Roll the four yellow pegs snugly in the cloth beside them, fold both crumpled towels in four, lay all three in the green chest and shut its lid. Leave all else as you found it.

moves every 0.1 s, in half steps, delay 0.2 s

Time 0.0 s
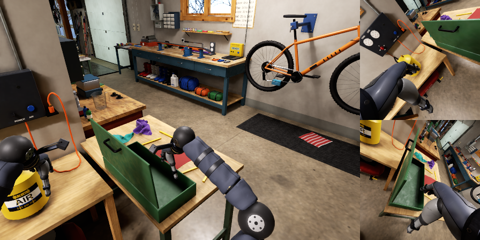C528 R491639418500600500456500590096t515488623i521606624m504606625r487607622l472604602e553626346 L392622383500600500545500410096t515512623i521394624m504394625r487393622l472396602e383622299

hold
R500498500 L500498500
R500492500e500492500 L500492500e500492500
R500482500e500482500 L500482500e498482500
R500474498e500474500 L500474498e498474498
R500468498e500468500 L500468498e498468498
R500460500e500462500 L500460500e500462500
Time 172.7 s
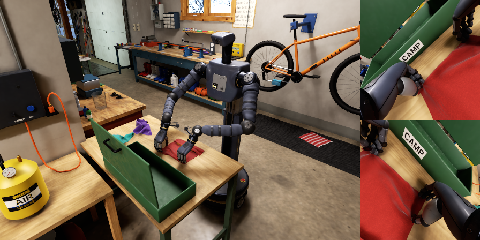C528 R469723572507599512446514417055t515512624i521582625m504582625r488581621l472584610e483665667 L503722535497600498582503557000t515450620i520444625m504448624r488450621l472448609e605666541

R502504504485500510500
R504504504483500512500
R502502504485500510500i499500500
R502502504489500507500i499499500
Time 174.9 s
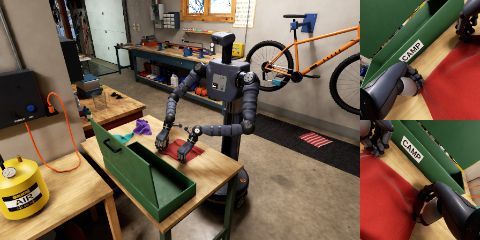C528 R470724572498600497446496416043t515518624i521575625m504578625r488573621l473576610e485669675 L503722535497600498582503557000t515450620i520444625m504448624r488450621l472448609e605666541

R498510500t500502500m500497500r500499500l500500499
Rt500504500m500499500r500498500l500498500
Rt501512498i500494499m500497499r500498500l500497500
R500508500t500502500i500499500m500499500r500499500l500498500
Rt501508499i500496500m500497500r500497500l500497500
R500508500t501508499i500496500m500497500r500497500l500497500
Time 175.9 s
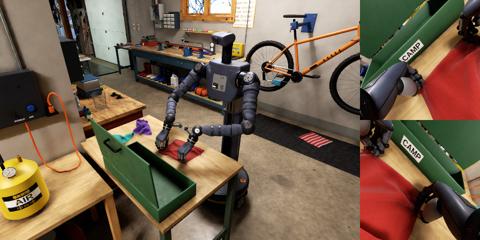C528 R469725573498600497446496416014t516537621i521563623m504569624r488567621l472569609e485670675 L503722535497600498582503557000t515450620i520444625m504448624r488450621l472448609e605666541

Rt500500501i500498501r500497500
R502506502t499496502i500501501r500497500l500497500
Rt499494502i500501501m500499501r500497500l500497500
R500508502t499493503r500497500l500497500
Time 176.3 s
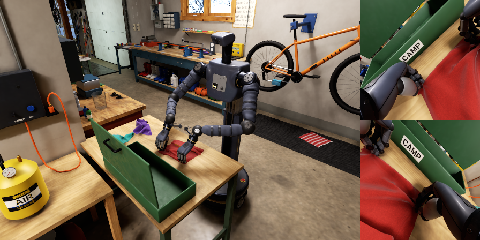C528 R469725572498600496446495416009t516540621i521560624m504566624r488563621l472565609e485670675 L503722535497600498582503557000t515450620i520444625m504448624r488450621l472448609e605666541

Rt499493503i500502501
R500510502t499493503r500498500l500498500
Rt499493502r500499500l500499500
Rt499491502i500502500r500503500l500503500
R502510504t499489502i500504500m500501500r500506500l500506500
Ri500504501m500502501r500507500l500507500
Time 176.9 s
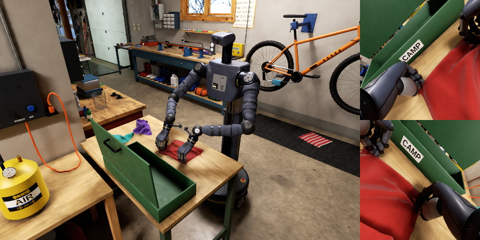C528 R469725572498600496446495416012t516538622i521563625m504565625r488562621l472564609e485670675 L503722535497600498582503557000t515450620i520444625m504448624r488450621l472448609e605666541

Rt499488503
Rt499488503
R500510504t500496502i500498500m500499500r500494500l500494500
R500510504t500502500i500496499m500498499
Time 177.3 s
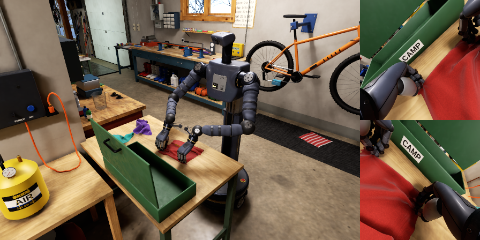C528 R469724572498600496446495416018t515533623i521566626m504567625r488567621l472569609e485670675 L503722535497600498582503557000t515450620i520444625m504448624r488450621l472448609e605666541

Rt501506499i500494498m500497499
Rt500504500i500496499r500497500l501497500
R500508502t501507498i500496499m500498500
Rt501511496i500494498m500496499
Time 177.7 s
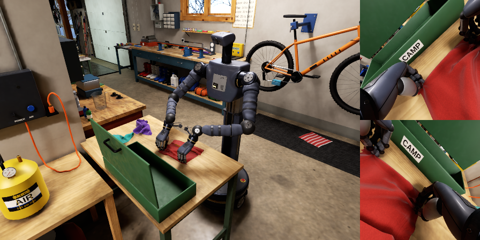C528 R470725573498600496446496416010t516538622i521561624m504564624r488561621l472562609e485670675 L503722535497600498582503557000t515450620i520444625m504448624r488450621l472448609e605666541

Rt501512496i500493498m500495499r500498500l500499500
Rl500499500
R502506502l500498500
R502508502i499495499m500498500r500498500l500498500
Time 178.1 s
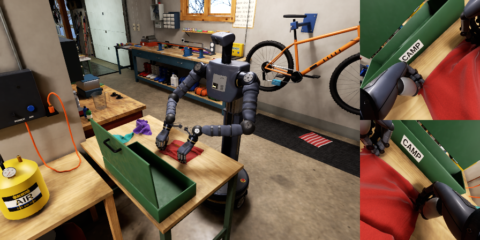C528 R469725573498600496446496416000t516545621i521558624m504560623r488559622l473561609e485670676 L503722535497600498582503557000t515450620i520444625m504448624r488450621l472448609e605666541

Rt500504499i500496499m500499500l500498500
Rt500502500
R500510502t501507497i500494498m500498500r500499500l500499500
Rr500499500l500499500
Rt501509496i499494498m500498500l500499500
Rr500499500
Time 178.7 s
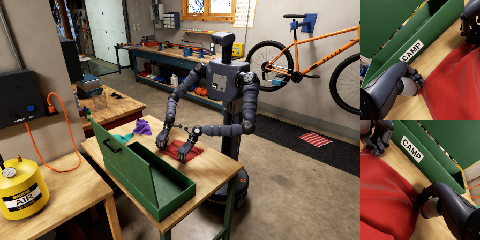C528 R469725572498600496446495416000t516546620i521556624m504558623r488556622l472558609e486670676 L503722535497600498582503557000t515450620i520444625m504448624r488450621l472448609e605666541

Rm500498500l500499500
R502510504i500494499
hold
Ri500494498r500499500
Rt501508497m500497499l500499500
Ri500493497r500499500
hold
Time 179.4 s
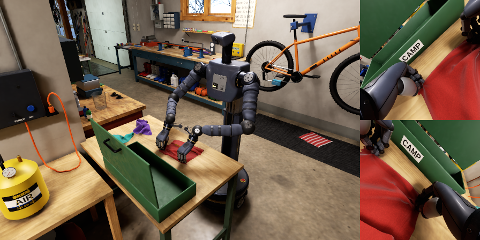C528 R469725573497600496446495416000t515547620i521555624m504558624r488554622l472556609e486670676 L503722535497600498582503557000t515450620i520444625m504448624r488450621l472448609e605666541

hold
R502510502i499493498
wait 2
R502502504m501497499r500499500l500499500 L500498500
R502494504 L502492502
R504486504t502508497 L505484508
R507476505m500496499 L509478513
R511472507498502500500 L514474515498500502500
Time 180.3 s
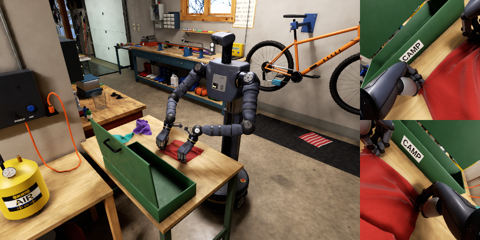C528 R470724573498600497446496416000t515548620i521555624m504557624r488554622l472555609e485670676 L503721535497600498582503557000t515450620i520444625m504448624r488450621l472448609e605666541

R511472509i499492497r500499500 L516472516
R511474511498502500500t502509497l500499500 L516474516500498504500
R513474513496502500500 L516474516500498504500
R516474514496502500500i500491497 L518474518498498504500
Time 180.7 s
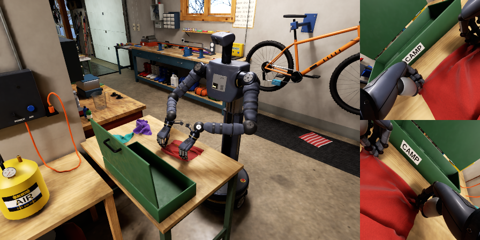C528 R472718575498600495445495417000t515548621i520556625m504557624r488553622l472555609e484669679 L506714539495600498581506558000t515450620i520444625m504448624r488450621l472448609e609666540

R516474516496502500500t502509496m500495499r500499500 L518474520498498504500
R518476516496502500500m500495498l500499500 L520478520498498504500
R518480516496502500500i499490496 L520478518500498504500
R518482516496502500500t502510496r500499500 L520480518500498504500
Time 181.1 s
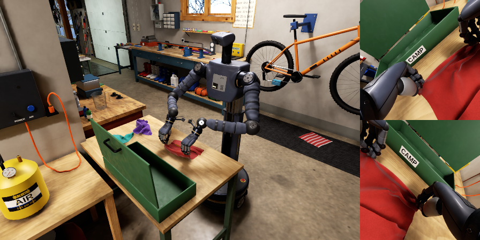C528 R476712578497600492443492418000t515548621i521556625m504556625r488552622l472554609e484669683 L510709543492600496580509559000t515450620i520444625m504448624r488450621l472448609e613666540

R518484518496502500500 L520484520498498504500
R520486518496502500500t502509496 L523486522496498504500
R520486518494502503500t502509496 L523484524497498506500
R520488520494502503500 L523486524499498506500e520500498
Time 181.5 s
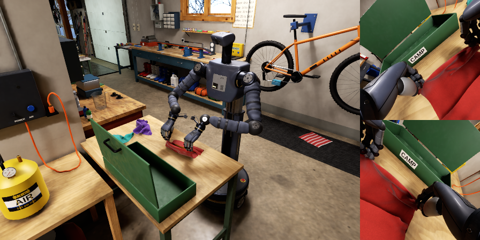C528 R479709581497599489442489419000t515549621i521556625m504555624r488551622l472553609e485670687 L514706546489599496579512560000t515450620i520444625m504448624r488450621l472448609e617667540

R522488520494502503500e502500522 L525488523498498504500
R522488520494502503500 L525488523496498504500
R523492522496502502500 L523490524496498504500
R524494521496502502500 L525492523496498504500
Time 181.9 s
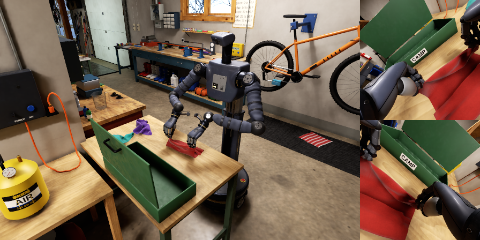C528 R484706586494599484441484421000t515549621i521556625m504555624r488551622l472553609e486670692 L520702552484598493577517561000t515450620i520444625m504448624r488450621l472448609e622667540

R522494520496502502500 L523494522498500504500
R516496514496500502500 L516498516498500504500
R509498507 L509498509
hold
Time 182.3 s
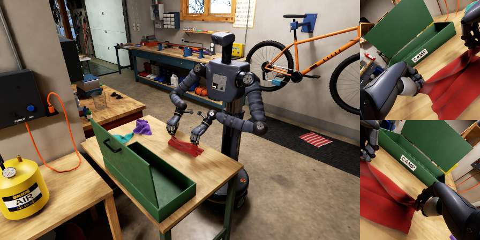C528 R488704590492598482440481422000t515549621i521556625m504555624r488551622l472553609e488671697 L524701556481598491576520561000t515450620i520444625m504448624r488450621l472448609e626668542

hold
R500500500 L500500500
hold
hold
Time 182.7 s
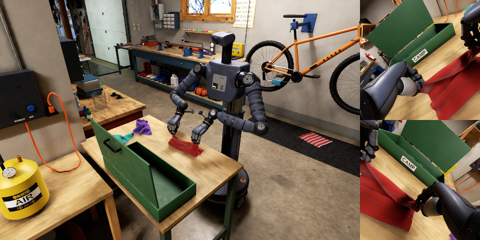C528 R489704590492598481441480422000t515549621i521556625m504555624r488551622l472553609e488671697 L525701557480598491576521561000t515450620i520444625m504448624r488450621l472448609e626669542

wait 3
R502502502 L502500502
R502502504498500500500 L505500506
R505502508 L511500513498498502500
R507502511496498502500 L514500517
R511504513494496503500 L516502520498500504500
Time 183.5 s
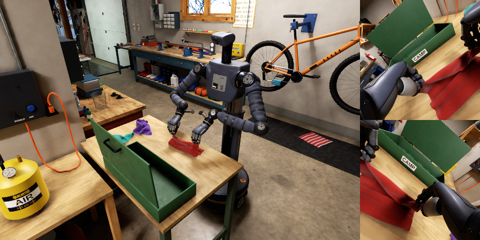C528 R489705591492598480441479422000t515549621i521556625m504555624r488551622l472553609e489672698 L525701557480598491576521561000t515450620i520444625m504448624r488450621l472448609e627669542

R512506515 L518506520498500504500
R510508515496498502500 L518506520496498504500
R509506511494498503500 L518506520
R509508511494498503500 L516506520498498504500
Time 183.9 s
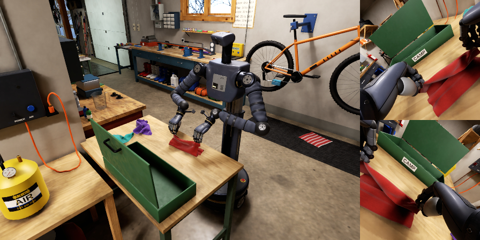C528 R491706593491597477443476422000t515549621i521556625m504555624r488551622l472553609e490672703 L529701562477597489575525562000t515450620i520444625m504448624r488450621l472448609e630671545

R507508511496498502500 L516506518498498504500e513504507
R509508513496496502500 L516506518496498504500
R509508511494496503500 L516508518
R507510511 L514510519498500504500
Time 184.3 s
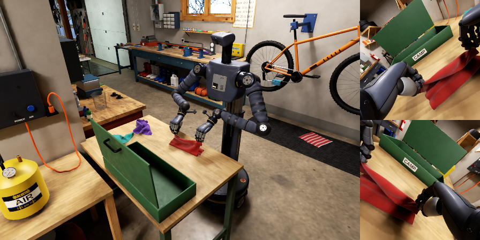C528 R494707596489596473445472421000t515549621i521556625m504555624r488551622l472553609e492672707 L533703566474596486573528562000t515450620i520444625m504448624r488450621l472448609e633672547

R507510509496498502500 L514510517498500504500
R507510509496498500500 L514510517498498504500
R507510507496496500500 L514510517
R505510508 L512512517498500504500
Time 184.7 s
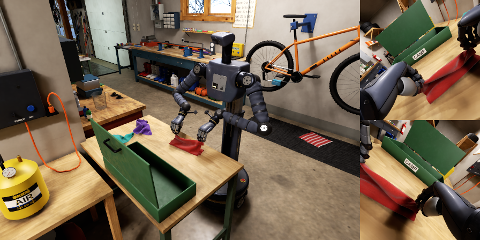C528 R495709598488595470447469421000t515549621i521556625m504555624r488551622l472553609e493672711 L535705569472595485572531562000t515450620i520444625m504448624r488450621l472448609e636674550

R505512510496498500500 L512514515
R505514510496498500500 L512518515498498502500
R505514508496496500500 L512518515498498502500
R507514507e501496510 L512520515500498504500
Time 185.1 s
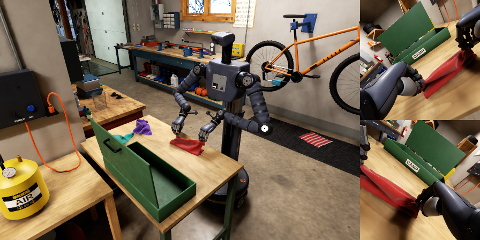C528 R496712600489594467449466421000t515549621i521556625m504555624r488551622l472553609e495671714 L538708573470594484570533563000t515450620i520444625m504448624r488450621l472448609e639676552

R505514508498498500500 L511522513
R505514506496498500500 L511522511498500502500e509502505
R505514508496498500500 L509522511498500504500
R505514506498498500500 L509522511
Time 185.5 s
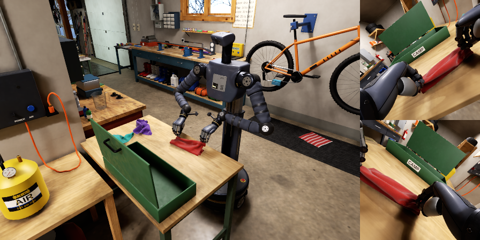C528 R497715601489593465450465421000t515549621i521556625m504555624r488551622l472553609e496671716 L540712576468593483569535563000t515450620i520444625m504448624r488450621l472448609e641677555

R503514506498498500500 L509520511500498502500
R502510504498498500500 L505514508498498502500
R500506502 L503510506
hold
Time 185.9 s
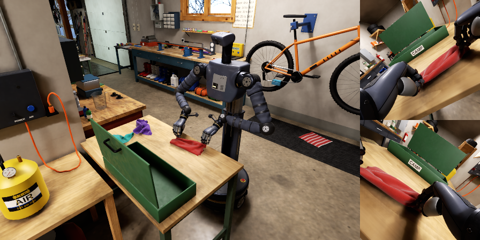C528 R498718602490592463452463421000t515549621i521556625m504555624r488551622l472553609e497671718 L542717578466592482568537563000t515450620i520444625m504448624r488450621l472448609e643678557

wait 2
L502500500
R502500502 L502502502
R504502504 L504502504502500500500
R507504507 L507504507
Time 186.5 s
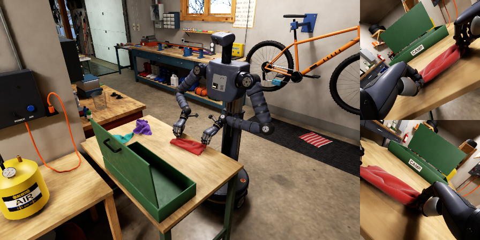C528 R498718602490592463452463421000t515549621i521556625m504555624r488551622l472553609e498671718 L542717579466592482568538563000t515450620i520444625m504448624r488450621l472448609e643678557

R507504507 L509504509502500498500
R507504507 L509504509504500498500
R507504507 L507504509504500498500
R507506509 L507506509502500498500
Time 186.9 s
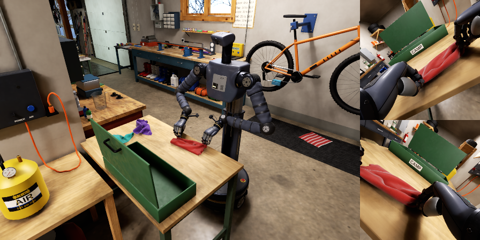C528 R500719604490592463452463421000t515549621i521556625m504555624r488551622l472553609e499672719 L544718580467593484568536564000t515450620i520444625m504448624r488450621l472448609e644678558

R507506509498498500500 L509506509502502498500
R507504507 L509504509502502498500
R507504507500500500500 L509504509502500498500
R509506507 L507504509502500498500
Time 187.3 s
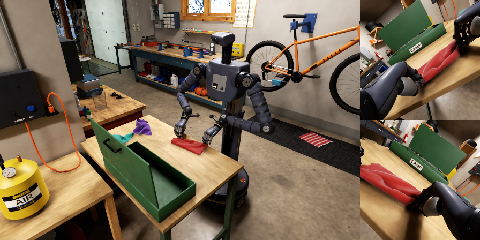C528 R501720606490592462452462421000t515549621i521556625m504555624r488551622l472553609e500671721 L546719582468594485569533564000t515450620i520444625m504448624r488450621l472448609e645678559

R507506507 L507504507502500498500
R507504507 L507504507502500498500
L505504506502500498500
R502502504 L504502504
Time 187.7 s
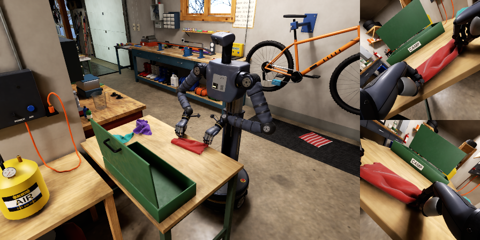C528 R502721607490592462452462421000t515549621i521556625m504555624r488551622l472553609e501671723 L547720584470594487570532564000t515450620i520444625m504448624r488450621l472448609e646678560

hold
hold
hold
R500496500t502506497i499492497m500499499r500502500l500501500 L500496500t503488494i500513495m500502499r500499500l500499500e495498494
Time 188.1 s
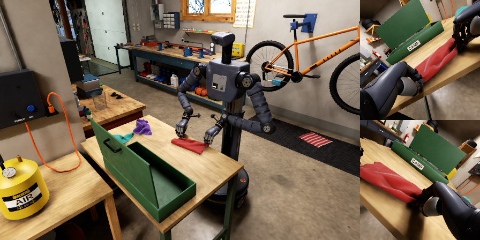C528 R503722608490592462452462421000t515549621i521556625m504555624r488551622l472553609e502671723 L548720585470595487570531564000t515450620i520444625m504448624r488450621l472448609e646678560

R500492500t501494501i500501499m500505501r499509501l499507501 L500494500t502502500i500503498m500495501r499492501l499494500
Rt501480503i500510500m500513501r500513500l501511500 L500494500t501519503i500492499m500487501r500484501l500486500
Rt500476503i500512500m500510501r500516500l500514500 Lt500524504i500488500m500486502r500487500l501488500
Ri500512501m500510501 Lt500521504m500489501r501492499l501491500
Rt500491501r500507500l500508500 Lr500495499l500493500
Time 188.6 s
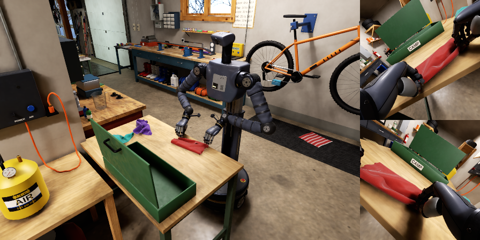C528 R503721608490592462452462421009t515538623i521561625m504563625r487561622l472562610e501671723 L548720585470595487570531564004t515459622i521441624m504440624r487439622l472438610e646678559

Lt500504500
hold
hold
hold
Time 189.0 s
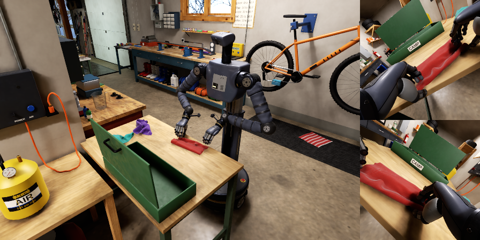C528 R503721608490592462452462421031t515524624i521570626m504570625r487571622l472572610e501671723 L548719585470595487570531564028t515474624i521432625m504432625r487432621l472429610e646678559

hold
R502494500m500501500l500501500 L500492502502500498500m500499500
R504488502502500498500t500498500i500501500m500502500r500501500l500502500 L502482502t500502500i500498500m500497500r500498500l501498500
R504480504506500497500 L504468502503502494500
R502474504508500497500t500498500i500502500m500502500r500502500l500502500 L504458498505504489500t500503500i500497500m500497500r500497500l500497500
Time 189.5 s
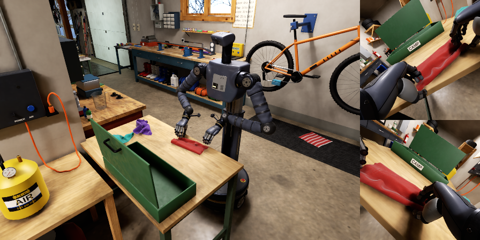C528 R503719608490592463452463421032t515524624i521570626m504570625r487571622l472573610e501671723 L548718585471595488570530565029t515475624i521432625m504431625r487431621l472429610e645678559

R500468504510500497500 L503460494503510490500
R500468502510500497500t500497500i500504500m500503500r500504500l500504500e472486487 L503470490503514490500t500502500i500498500r500498500l500498500
R498470500512500497500t500497500i500503500r500503500 L502476478501516490500t500502500m500499500
R494472499514500496500t500497500i500503500m500503500r500503500 L500478468501518490500t500502500i500498500m500499500r500498500l500498500
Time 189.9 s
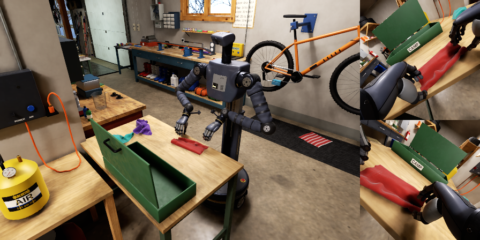C528 R504713609492595469451469418036t515521624i521573626m504573625r487573622l472575610e496668721 L549710584478597492576522560034t515478624i521429625m504428625r487428621l472426610e644675555

R490474497516500496500t500495500i500504500m500504500r500504500l500504499 L501482458501518488500m500499500e504448445
R483478494516500496500t500497500i500503500r500503500l500503500 L502484447501518488500t500502500i500498500m500498500r500498500l500498500e508440445
R477480488516498498500t500494500i500506500m500506500r500506500l500506500 L499486438501518490500e516436448
R472480487516498498500t500497500i500503500m500503500r500503500l500503500 L499490432501518490500t500502500i500499500m500498500r500499500e519434452
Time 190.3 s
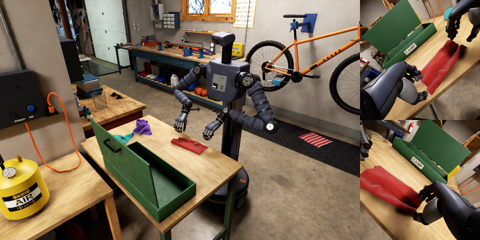C528 R502708609494597478450478416044t515517624i521577626m504577626r487577622l472579609e490666717 L550706577484599494584516551037t515479624i521427625m504427625r487426621l472424610e645665544

R470482487516498498500t500493500i500506500m500506500r500506500l501504500 L498492428501516490500m500499500r500499500l500499500
R468486487514498498500t500497500i500502500m500502500r500502500 L498494428501514492500i500499500
R475490489510500499500t500495500i500504500m500504500r500504500 L498496446501510494500
R485494494506500499500l500503500 L498498464502506498500
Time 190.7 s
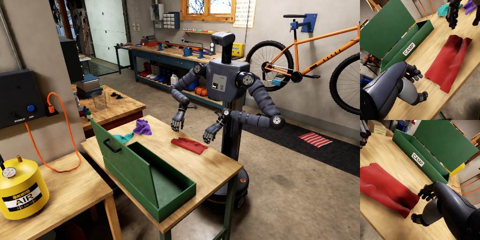C528 R495704606496600491452490413057t515511625i521583626m504583626r487583622l473585609e485664710 L550704560492600497592509539041t515481624i521425625m504425625r487425621l472423610e649652535

R494498497 L500500484
L502500496500502500500
hold
hold
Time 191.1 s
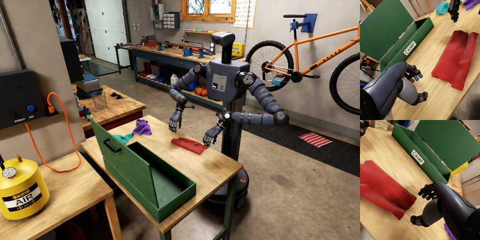C528 R493704605496600494452493413062t515508625i521585626m504585626r487586622l472588609e483663708 L550704556493600498593507536041t515481624i521425625m504425625r487425621l472423610e650648534

hold
hold
hold
L500500502
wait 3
R502500496i500501500m500501500r500501500 L501500494500502500500
R505500491502502498500t500499500i500502500m500502500r500502500l500501500 L503502488500504500500
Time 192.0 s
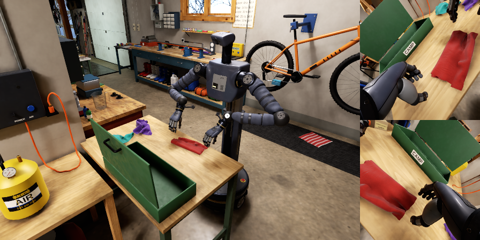C528 R493704605496600494452493413062t515508625i521585626m504585626r487586622l472588609e484663708 L550704556493600498593507535041t515481624i521425625m504425625r487425621l472423610e650648534

R510500481 L503504474500508500500
R515502472502502498500t500498500i500502500m500502500r500502500l500502499 L504508463500512500500
R519504468504504500500 L505508455500516502500
R520506466504504498500t500498500i500502500m501502500r500502500l500502499 L505508453500518502500
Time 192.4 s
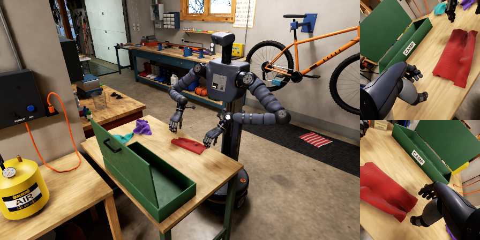C528 R495704602498600495451494413065t515507625i521587626m503587625r487588622l472589609e484666703 L550705551493600498595507530041t515481624i521425625m504425625r487425621l472423610e652644533

R520506466504504498500 L505510451498518502500
R519508468504504498500t500497500i500502500m500502500r500502500l499505499 L503510451498518502500
R519508468504504498500 L501510452500518502500
R521510470502504498500i500502500m500502500r500502500l499504499 L499510454500518502500
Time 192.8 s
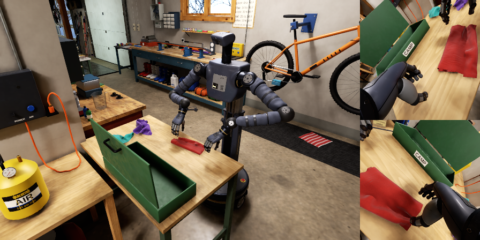C528 R500705594499600498448498415069t515505625i521589626m504589625r487590622l473589609e487671692 L551707540492600498598508517041t515481624i521425625m504425625r487425621l472423610e655638531

R521510470502504500500l500502499e510512461 L499514454500518502500
R521510472502504500500t500499500 L499514454500518502500
R523512469 L499512454498516502500
R527516469m500501500 L497514454498516502500t500499500i500501500
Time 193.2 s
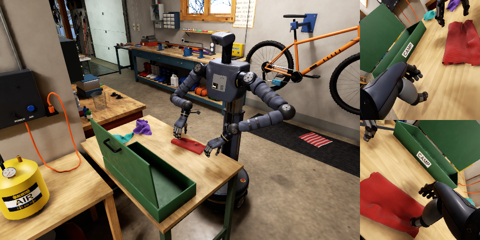C528 R504708588500600500445500416072t514503625i521591626m504591625r487591622l473590609e489674684 L551710530490600500599510503041t515481624i521425625m504425625r487425621l472423610e654635529

R527516469500502500500 L495516454500516502500m500501500
R525518469t501499500i500501500r500501500l499504499 L495516454500516502500r500501500l500501500
R521522474 L493516456500518502500
R516524480 L493516456500518502500
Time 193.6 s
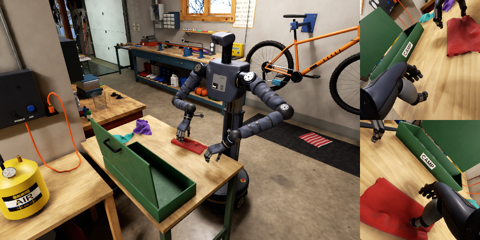C528 R510711581500600500444500417074t515503625i521591626m504591625r487591622l473590609e494677676 L550713520489599501599511492040t515480624i521426625m504426625r487425621l472423610e650635528

R509528491500502500500 L491518457500518502500i500501500
R506530497 L491520457500516502500r500501500e465522496
R502532500 L489518459500514502500t501495500i500503500m500502500e463520496
R500532500 L490516463498514500500t501500500i499500500m500501500e466522500
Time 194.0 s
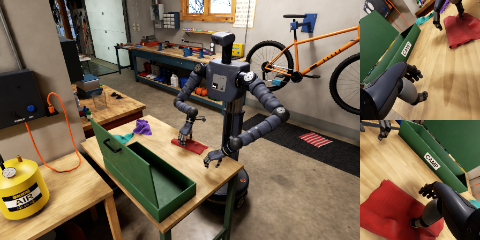C528 R512717578500600500443500418074t515502625i521592626m504591625r487592622l472592608e497679674 L548717510487599503597513479039t515480624i521426625m504426625r487426621l472424610e644640527

R500526500 L493512477498510500500t500500501i500499500
R500516500 L496508486500506502500t500502500i500499500
hold
R500502500 L500500498
